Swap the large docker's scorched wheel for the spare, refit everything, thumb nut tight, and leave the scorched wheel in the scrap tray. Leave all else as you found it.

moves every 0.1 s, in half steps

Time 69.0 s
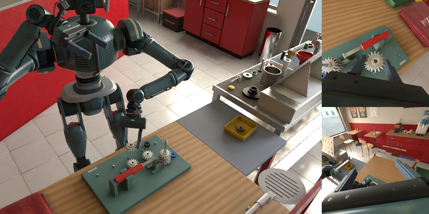C537 R454597450588537470474486405110e362631441 L479706453496579439400500506054e537657538

L609452549500482500500
L609462549500482500500
L604476546500482500500
L584488535500484498500e520476565
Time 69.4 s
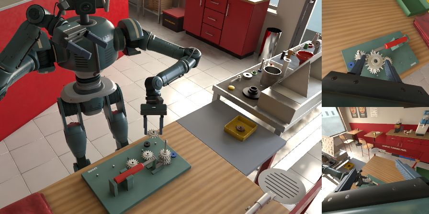C537 R454597450588537470474486405110e362631441 L503698463504579439400500492054e546651558

L558498526502488500500
L533500514
L518500507500498500500
L509500502
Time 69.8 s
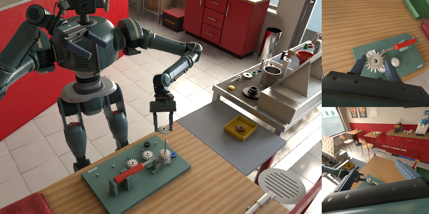C537 R454597450588538470474486405110e362631441 L512698467508579440401500487054e548648565

L504500501
hold
hold
L500500500
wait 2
L502500489
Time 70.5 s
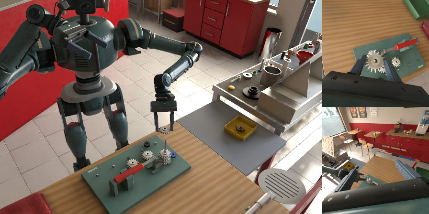C537 R454597450588538470474486405110e362631441 L512698467508579439401500487054e548648565

L504500477
L506500464
L509500460
L506502466
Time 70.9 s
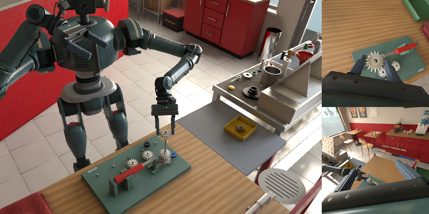C537 R454597450588538470474486405110e362631441 L514698460508579440401500487054e547649560

L504504479
L502504489
L500506498
L500512500
